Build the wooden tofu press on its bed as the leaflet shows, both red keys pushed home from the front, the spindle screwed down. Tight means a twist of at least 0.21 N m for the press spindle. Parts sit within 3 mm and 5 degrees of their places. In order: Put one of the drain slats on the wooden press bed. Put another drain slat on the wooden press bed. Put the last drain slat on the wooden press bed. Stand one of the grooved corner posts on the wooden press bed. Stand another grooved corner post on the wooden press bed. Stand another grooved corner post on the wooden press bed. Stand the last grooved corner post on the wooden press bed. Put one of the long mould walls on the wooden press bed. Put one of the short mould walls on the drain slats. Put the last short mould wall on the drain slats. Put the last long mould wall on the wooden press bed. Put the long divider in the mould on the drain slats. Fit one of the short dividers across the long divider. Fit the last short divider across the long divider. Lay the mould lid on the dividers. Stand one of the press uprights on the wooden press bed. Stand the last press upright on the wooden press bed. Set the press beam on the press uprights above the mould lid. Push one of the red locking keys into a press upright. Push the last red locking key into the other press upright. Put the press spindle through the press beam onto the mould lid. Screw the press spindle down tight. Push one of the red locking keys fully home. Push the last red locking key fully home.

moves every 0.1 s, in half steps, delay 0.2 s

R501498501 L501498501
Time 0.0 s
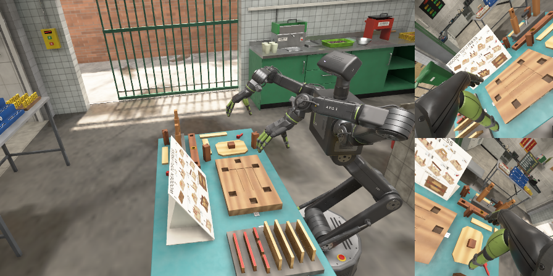C529 R533654589500600500400500501096t515488623i521606624m504606625r487607622l472604602e584624660 L559648493500600500600500500096t515512623i521394624m504394625r487393622l472396602e639600439

hold
Ri501500500r500489501l500498501
Ri502500500m501500500r500458494l502476507
Rm502500500r502436467l506446496
Rm502500500r503448447l507438468
Ri501500500r502476456l504462454
Rl502488463
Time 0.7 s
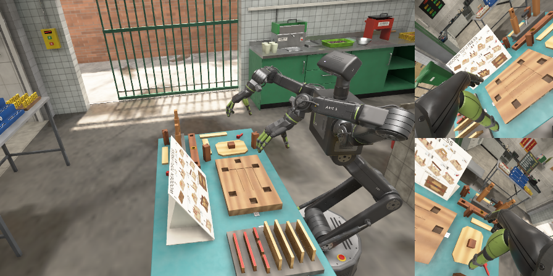C529 R533654589500600500400500501096t515488623i523605624m505606625r488563614l474578609e584624660 L559648493500600500600500500096t515512623i521394624m504394625r487393622l472396602e639600440

Rl500500484
Rr500501495l501500494
Rr500501496l501500498 L498486496500502500500
L491466486500506500500
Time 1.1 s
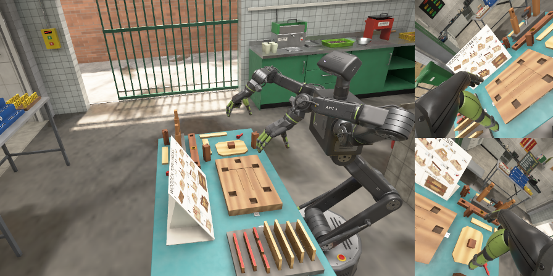C529 R533654589500600500400500501096t515488623i524605624m506606625r490539570l479539562e584624660 L559648493500600500600500500096t515512623i521394624m504394625r487393622l472396602e639600440

L468464464500514500500
L444478437500524500500
L431492418500528500500
L428496415499530501500
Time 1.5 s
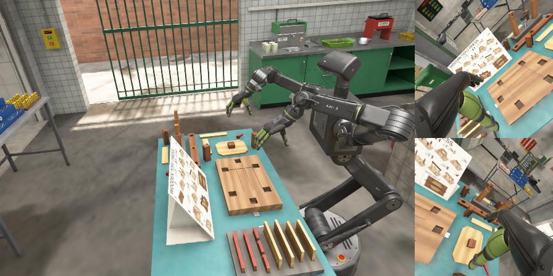C529 R533654589500600500400500500096t515488623i524605624m506606625r490540567l479539560e584624660 L555642489500600500600500494096t515512623i521394624m504394625r487393622l472396602e638601439

L437496426499526501500
L451494441499522501500
L466494460499516501500
L479494476499510501500
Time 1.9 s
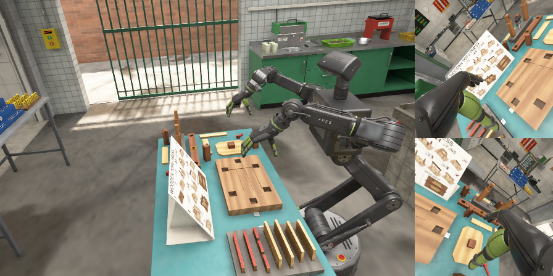C529 R533654589500600500400500500096t515488623i524605624m506606625r490540567l479539560e584624660 L540642472501600500596499474096t515512623i521394624m504394625r487393622l472396602e631608436

L491496489
L498496496499502501500
hold
L503498503
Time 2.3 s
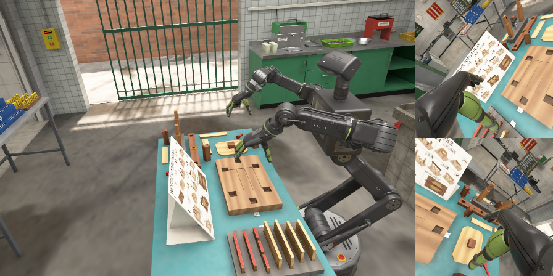C529 R533654589500600500400500500096t515488623i524605624m506606625r490540567l479539560e584624660 L535641466500600500594500465096t515512623i521394624m504394625r487393622l472396602e627609436

hold
hold
R504502498499498499500
R506506490493496496500
R509510481490494494500
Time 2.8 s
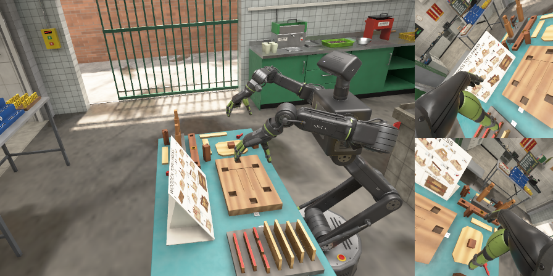C529 R533654589500600500400500501096t515488623i524605624m506606625r490540567l479539560e584624660 L534641466500600500594500465096t515512623i521394624m504394625r487393622l472396602e627609436

R511512475485492490500e500504503
R515514468481490488500e500504503
R519516461475490486500e499508501
R523518453471488482500e499514504
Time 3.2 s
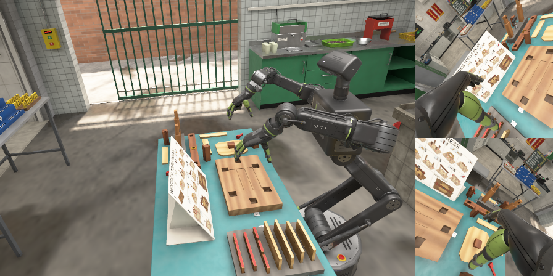C529 R535656585505600493400505496096t515488623i524605624m506606625r490540567l479539560e584625660 L534641466500600500594500465096t515512623i521394624m504394625r487393622l472396602e627609436

R525516447466488478500e497518503
R528508442462488477500e496518502
R529502437456490477500e497518503
R530494436450492475500e497522503
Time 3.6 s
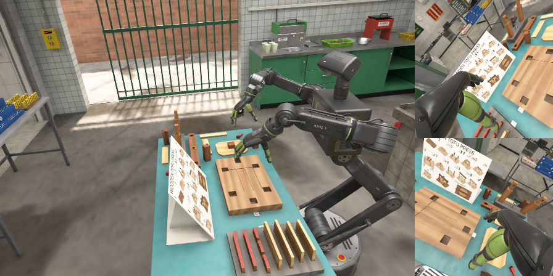C529 R540660574520594474402516485096t515488623i524605624m506606625r490540567l479539560e583628660 L534641466500600500594500465096t515512623i521394624m504394625r487393622l472396602e627609436

R529484435444496469500e497524503
R520472438441500467500e497524503
R511460443439506467500e497526503
R498450451436512464500e497530503
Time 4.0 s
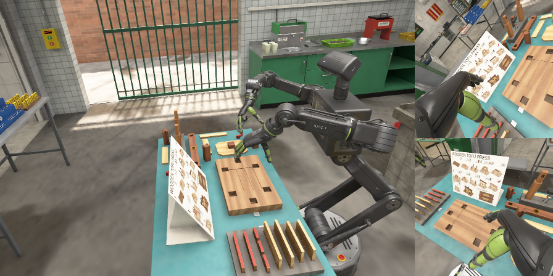C529 R546658558539574445408527471096t515488623i524605624m506606625r490540567l479539560e583632660 L534641466500600500594500465096t515512623i521394624m504394625r487393622l472396602e627609436

R484442461433518462500e499530504
R465440477433526462500e500534506
R443442492432534459500e499532501
R423448509434540454500e500532503
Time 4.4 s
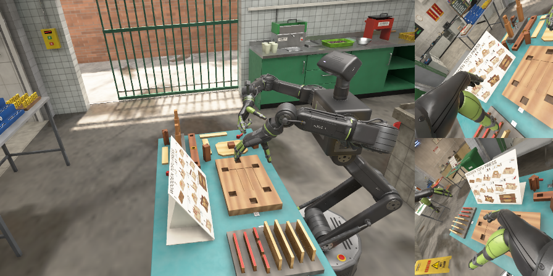C529 R546647545547529417414535463096t515488623i524605624m506606625r490540567l479539560e582637661 L534641466500600500594500465096t515512623i521394624m504394625r487393622l472396602e627609436

R403458528435546450500e497532500
R388470545434552444500
R376486561434558436500
R371502576430560425500e492528488
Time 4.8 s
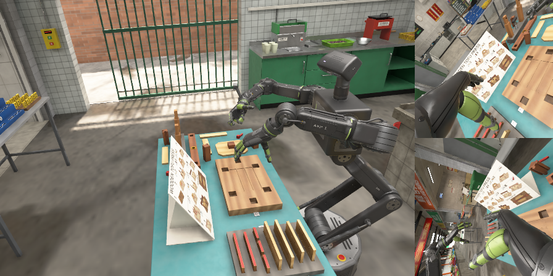C529 R532634545527479406417544466096t515488623i524605624m506606625r490540567l479539560e582644661 L534641466500600500594500465096t515512623i521394624m504394625r487393622l472396602e627609436

R370522593423562415500e489528482
R372550614412562406500e491524484
R387562624401560407500e491518484
R411568621399556415500e492516485
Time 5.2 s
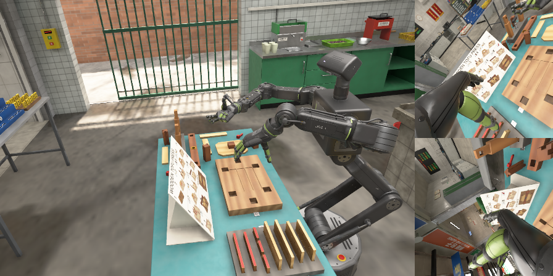C529 R498633563457435437437571469096t515488623i524605624m506606625r490540567l479539560e581650659 L534641466500600500594500465096t515512623i521394624m504394625r487393622l472396602e627609436

R434568610401552425500e494514486
R455564596403548438500e494512486
R471564584405546445500e495508490
R483568576406548449500e495508490
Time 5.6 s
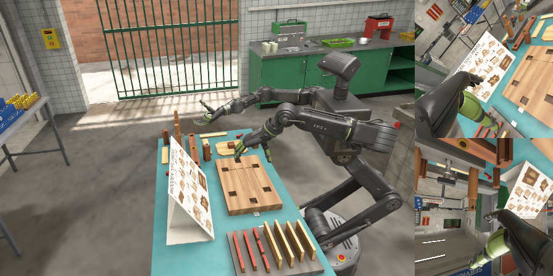C529 R475648591408461509465567435096t515488623i524605624m506606625r490540567l479539560e579654656 L534641466500600500594500465096t515512623i521394624m504394625r487393622l472396602e627609436

R494566564411548453500e494508489
R503564551417548458500e494508489
R510562541420550461500e495506490
R515558532424550462500e495504490
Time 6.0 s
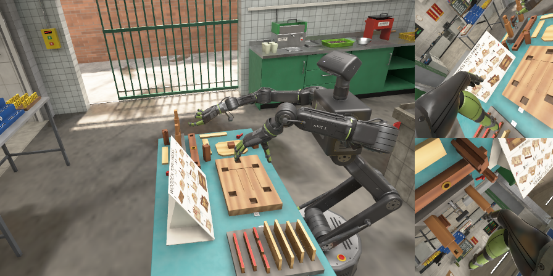C529 R471666609415519549456528414096t515488623i524605624m506606625r490540567l479539560e578656655 L534641466500600500594500465096t515512623i521394624m504394625r487393622l472396602e627609436

R518550524430548465500e497506492
R521546516436546467500e497506492
R522540509440544471500e497504495
R521532503447542472500e498504493
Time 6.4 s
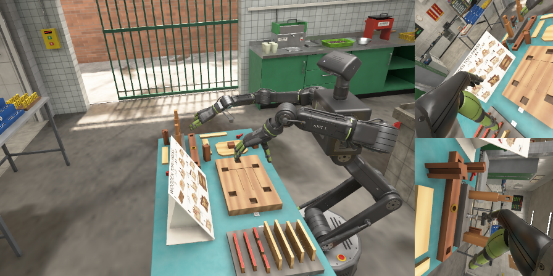C529 R475681616447569549430498429096t515488623i524605624m506606625r490540567l479539560e578658653 L534641466500600500594500465096t515512623i521394624m504394625r487393622l472396602e627609436

R521526503453538474500e497502495
R520522499459534477500e497502495
R518520500465532479500e497504495
R515514498469528481500e498504493
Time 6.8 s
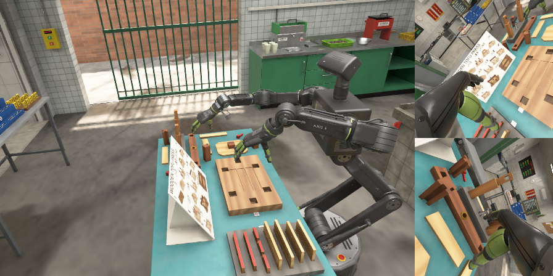C529 R479689616474592530412491454096t515488623i524605624m506606625r490540567l479539560e577658652 L534641466500600500594500465096t515512623i521394624m504394625r487393622l472396602e627609436

R513508498475522486500e497502495
R510506498481516488500e498502496
R508504499487512491500e500502497
R506502500491508495500
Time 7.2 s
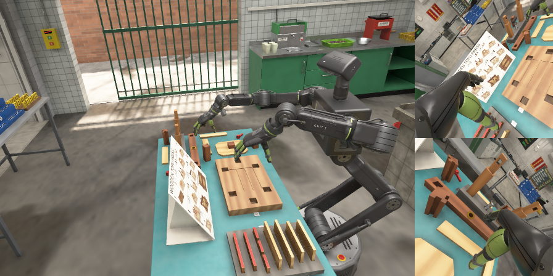C529 R484694615495600507402496478096t515488623i524605624m506606625r490540567l479539560e577659651 L534641466500600500594500465096t515512623i521394624m504394625r487393622l472396602e627609436

hold
R501498501499502499500
hold
hold
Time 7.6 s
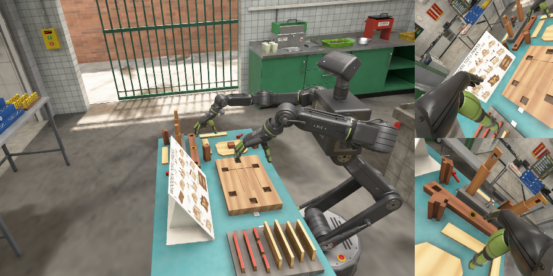C529 R485695614499600500401499485096t515488623i524605624m506606625r490540567l479539560e577660651 L534641466500600500594500465096t515512623i521394624m504394625r487393622l472396602e627609436

hold
hold
R503496503
R504496504
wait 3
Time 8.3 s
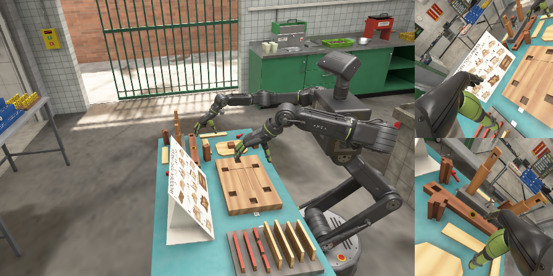C529 R485694614500600500401500485096t515488623i524605624m506606625r490540567l479539560e577659651 L534641466500600500594500465096t515512623i521394624m504394625r487393622l472396602e627609436

R503486500t500511501i500485501m500488500
R503484500
R503518500t500513501i500487500m500488500
R504562501500498500500t500512500i500490500m500488500
R503574503t500513500i500488500m500488500
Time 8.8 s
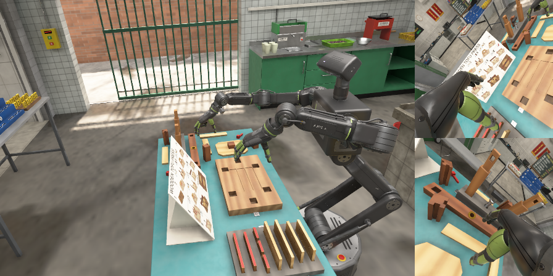C529 R485693614500600500401500485084t515496624i524593626m506597625r490540567l479539560e577659651 L534641466500600500594500465096t515512623i521394624m504394625r487393622l472396602e627609436

R501560501t500512500i500494500m500488500
R501540501t500504500i500495500m500495500
R501524501t500503500m500495500
R501508501t500499500i500499500m500499500
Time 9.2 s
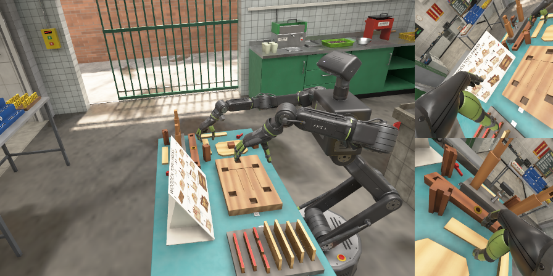C529 R485705614500600500401500484059t515509624i524582626m506585625r490540567l479539560e578665651 L534641466500600500594500465096t515512623i521394624m504394625r487393622l472396602e627609436

Rt500509499i500496499m500495499r500500498l500501499
Rt500503500i500499500m500499500r500500499
R503498503t500510499i500494500m500494499r500500498
Rt500498500i500501500m500501500r500500501
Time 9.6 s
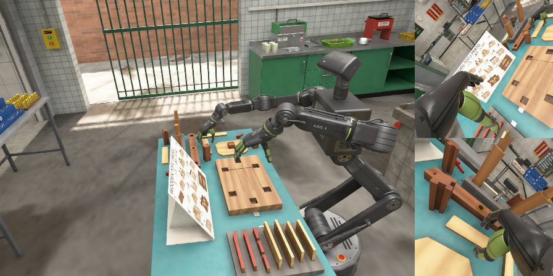C529 R485709614500600500401500484052t515513624i524579626m506580625r490540567l479539560e578667650 L534641466500600500594500465096t515512623i521394624m504394625r487393622l472396602e627609436

hold
Ri500503500r500500501
hold
hold
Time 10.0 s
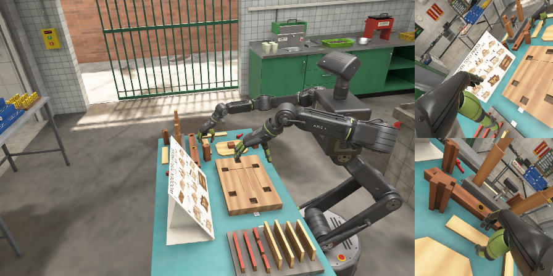C529 R485709614500600500401500484045t515517624i524577625m506577625r490540566l479540559e579667651 L534641466500600500594500465096t515512623i521394624m504394625r487393622l472396602e627609436

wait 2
R500516500500502503500
R500534500t500505500i500495500m500496500
R500534500
R501520501t500505500i500495500m500496500
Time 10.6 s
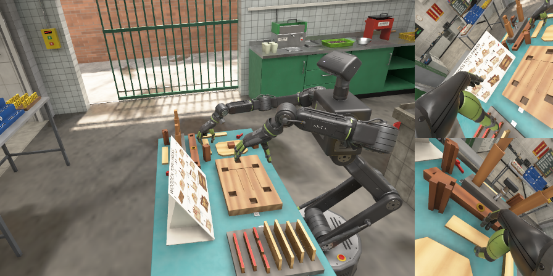C529 R485710614500600500401500484048t515515624i524578625m506578625r490540566l479540559e579667650 L534641466500600500594500465096t515512623i521394624m504394625r487393622l472396602e627609436

R501510501t500504500i500495500m500496500
Rt500503500i500495500m500496500
Rt500504500i500495500m500496500
Rt500504500i500495500m500496500
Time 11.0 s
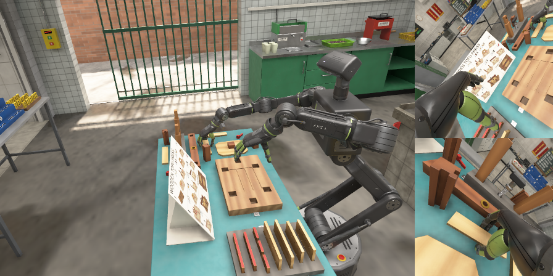C529 R485716614499600500401499485039t515520624i524573625m506574625r490540566l479540559e579670650 L534641466500600500594500465096t515512623i521394624m504394625r487393622l472396602e627609436

Rt500499500i500501500m500496500
Ri500501500m500499500
R504496501t500508499i499495499m500498499r500500499
R514478494t501517497i499491498m500495498r500500497l500500498e502486513
R527456484t502522495i499489497m500492497
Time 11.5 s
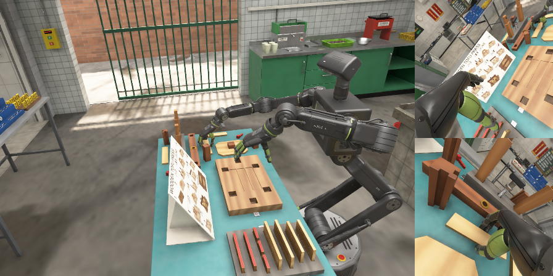C529 R485716614499600500401499485035t515520624i524570626m506569625r490540566l479540559e579670649 L534641466500600500594500465096t515512623i521394624m504394625r487393622l472396602e627609436

R556448461r500500497l501500497
R583454440t502521495i499488497m500490497r500500497
R596460430t502520495l501501498
R599460427r500500497l500500498
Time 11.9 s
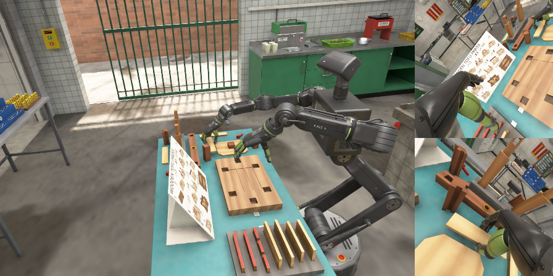C529 R493708607498600500401498485031t515523624i524568625m506569625r490540563l479540557e581667654 L534641466500600500594500465096t515512623i521394624m504394625r487393622l472396602e627609436

R597464423500502497500
R594468418i498489497m499491497r500501497l500500498
R590472411e480498469
R585476404e472498454
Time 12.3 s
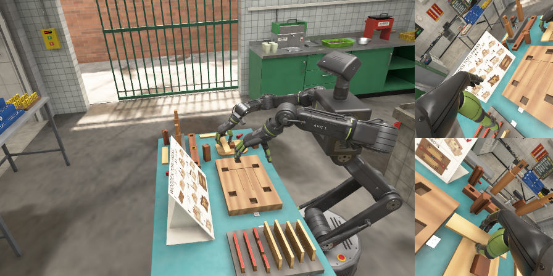C529 R511701594498600500401498486031t515522624i524568625m507568625r490540560l479540554e583668657 L535641466500600500594500465096t515512623i521394624m504394625r487393622l472396602e627609436

R577484398r500501498l500501498e465502434
R570490391499502499500e463504419
R560494387
R547496384r499501499l500501499
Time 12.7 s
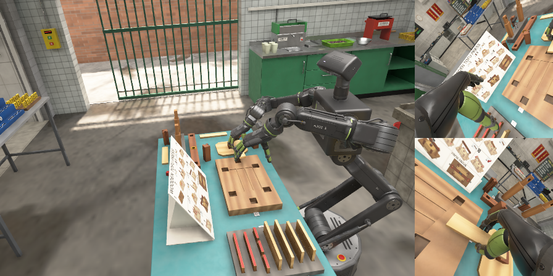C529 R531697570499600500401499486031t515522624i524568625m506568625r490541558l478541552e578668648 L534641466500600500594500465096t515512623i521394624m504394625r487393622l472396602e627609436

R530498379
R511496376
R489498383e487480385
R472500393500502500500e490454397
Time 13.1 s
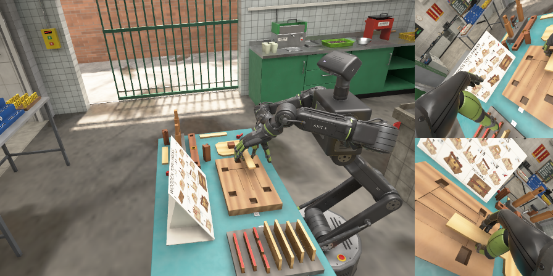C529 R539696544500600500401500487031t515522624i524568625m506568625r490542556l478542551e571669625 L534641466500600500594500465096t515512623i521394624m504394625r487393622l472396602e627609436

R471512418e494448425
R477524445e498458451
R487528475e500480476
R496522496e500492494
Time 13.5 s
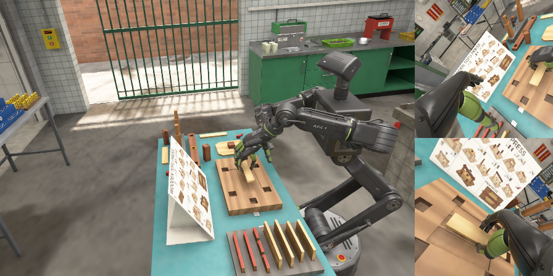C529 R534699523500600501401500488031t515522624i524568625m506568625r489542556l478542551e569661604 L534641465500600500594500465096t515512623i521394624m504394625r487393622l472396602e627609436

R500512503e499494501
R500502503e500498500
hold
hold
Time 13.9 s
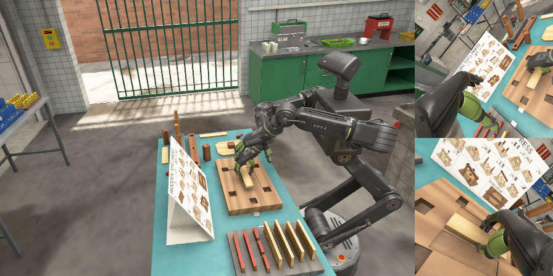C529 R533703521500600500401500488031t515522624i524568625m506568625r489542556l478542551e568658601 L534641466500600500594500465096t515512623i521394624m504394625r487393622l472396602e627608436

hold
hold
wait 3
R500512503499502499500
R499524504498502496500
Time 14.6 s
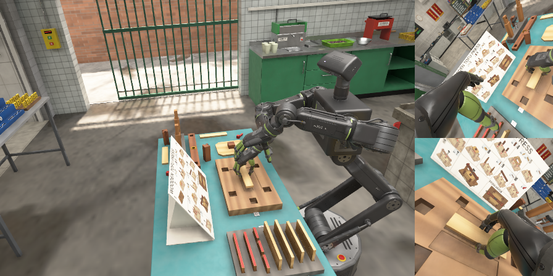C529 R533703521500600500401500488031t515522624i524568625m506568625r489542556l478542551e568658601 L534641466500600500594500465096t515512623i521394624m504394625r487393622l472396602e627609436

R499520504500502497500
R500510503
hold
hold
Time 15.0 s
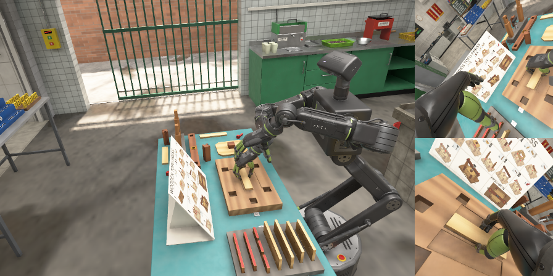C529 R532707521502600499401502490031t515522624i524568625m506568625r489542556l478542551e569660601 L534641466500600500594500465096t515512623i521394624m504394625r487393622l472396602e627609436

hold
R503500503t501511498i499494499m500496499
Rt500499500i500499500m500499500
Rt500498500i500502500m500502500
Rt500496500i500504500m500504500
Rt500493500i500511500m500510500r500499502l500499501
Ri500509500m500511501r500499504l501498505
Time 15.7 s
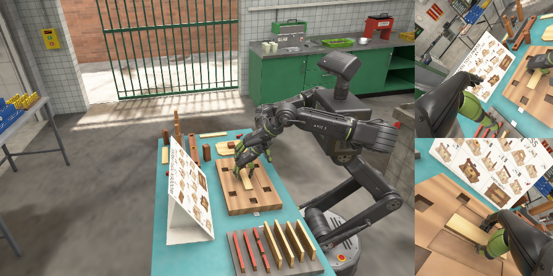C529 R532708521501600500401501489034t515520625i524569626m506569625r489542556l478542551e569661601 L535641466500600500594500465096t515512623i521394624m504394625r487393622l472396602e627608436

R501498501t500497500m500511501l500499503
Ri500501500m500503501r500499507l501499506
Rt500501500m500499500l501499504
Rr500499505
